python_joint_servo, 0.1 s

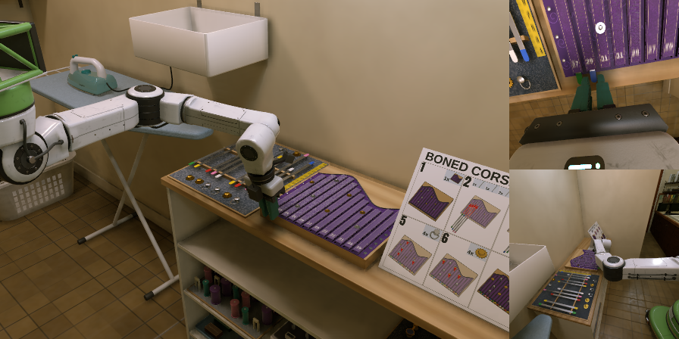R joints 7 87 95 85 -76 -81 107, 700 -426 53, 21 -8 -97, -37 -93 0, 15. Torso joints 336. Base. Camera -269 -798 752, 81 34 -48, 38 -93 -3
arm.servo_j([0.122, 1.526, 1.659, 1.488, -1.319, -1.407, 1.874])
arm.gripper.move(0.015)
torso.move(0.336)
base.move(0.000, 0.000, 0.000)

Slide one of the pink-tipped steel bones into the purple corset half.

arm.servo_j([0.054, 1.551, 1.634, 1.530, -1.342, -1.429, 1.908])
